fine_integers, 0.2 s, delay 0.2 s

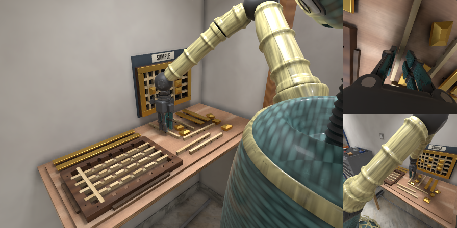R 672 -388 53, -1 0 -100, -15 -99 1, 26. Camera 96 336 533, 55 -73 -41, -81 -59 -3
67180,-38846,5324,31277,-2376,-89,2646

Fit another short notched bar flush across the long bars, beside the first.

67326,-38795,4484,31280,-2379,-81,2646
